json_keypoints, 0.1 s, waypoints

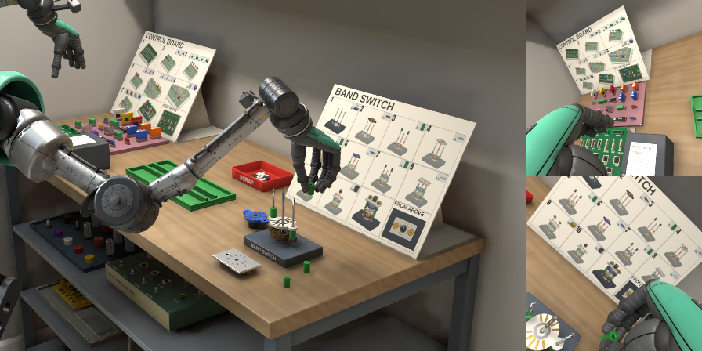R 240 -763 1006, 0 -1 -100, 88 -47 0, 4, tips 16 36 124, 21 55 125, 4 54 126, -13 49 122, -27 50 109. L 506 -67 1127, 0 0 -100, -100 0 0, 96, tips 15 12 123, 21 -106 124, 4 -106 125, -13 -107 122, -28 -104 102. Base. Camera -1091 -1107 1525, 89 30 -34, 32 -95 1
{"right": {"points": [240.0, -761.5, 1126.1, 229.6, -757.0, 1006.1, 250.5, -768.1, 1006.2], "thumb": [15.7, 35.8, 124.4], "index": [21.4, 54.6, 125.3], "middle": [3.8, 54.4, 125.9], "ring": [-12.8, 48.8, 122.0], "little": [-27.5, 50.5, 109.1]}, "left": {"points": [506.3, -66.7, 1247.1, 448.2, -66.6, 1127.1, 564.2, -66.6, 1127.0], "thumb": [15.1, 12.0, 123.1], "index": [21.1, -105.7, 124.2], "middle": [4.0, -106.2, 125.3], "ring": [-12.5, -106.9, 121.5], "little": [-28.2, -104.4, 102.2]}, "base": [0.0, 0.0, 0.000]}

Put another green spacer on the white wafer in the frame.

{"right": {"points": [246.2, -733.8, 1121.1, 237.4, -729.6, 1001.1, 255.3, -738.6, 1001.1], "thumb": [15.7, 47.8, 120.4], "index": [20.4, 49.6, 123.3], "middle": [3.8, 49.4, 123.9], "ring": [-12.8, 48.7, 122.0], "little": [-27.4, 50.5, 109.1]}, "left": {"points": [506.1, -66.6, 1247.7, 448.1, -66.6, 1127.7, 564.1, -66.6, 1127.6]}, "base": [0.2, 0.0, 0.000]}
